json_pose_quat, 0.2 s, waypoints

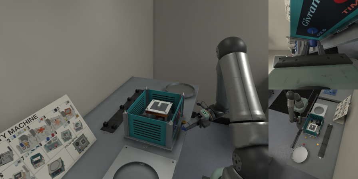R 279 -266 95, 70 63 -35, 1 -50 -87, 26. Base. Camera 186 468 671, 41 -80 -44, -90 -44 -5
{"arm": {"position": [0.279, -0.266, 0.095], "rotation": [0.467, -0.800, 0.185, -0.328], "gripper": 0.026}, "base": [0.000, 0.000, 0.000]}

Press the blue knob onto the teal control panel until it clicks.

{"arm": {"position": [0.279, -0.265, 0.095], "gripper": 0.000}}
